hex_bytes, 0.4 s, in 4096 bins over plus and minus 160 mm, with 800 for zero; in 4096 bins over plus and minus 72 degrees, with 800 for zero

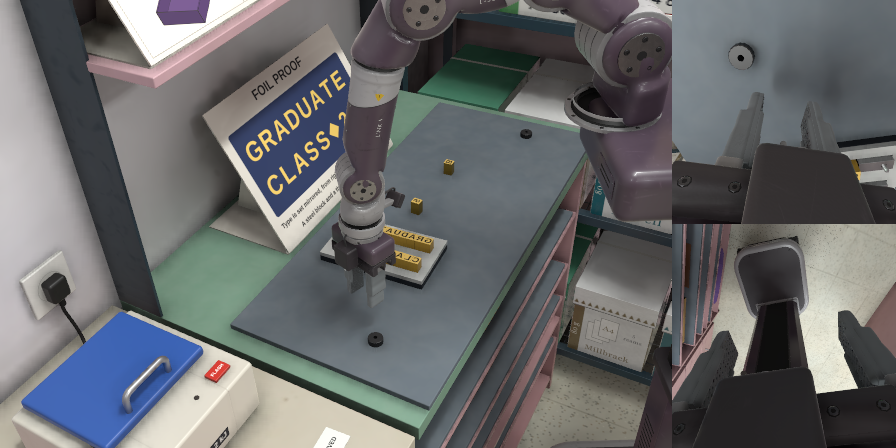R 641 630 1117, 0 100 0, 100 0 -2, 94. L -10 847 909, -1 100 0, -66 -1 75, 37. Base. Camera 1783, -4 61 79, 100 7 0

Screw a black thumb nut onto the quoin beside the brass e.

7F78027FE8008008000009505FF8508017F95D99BF800800800
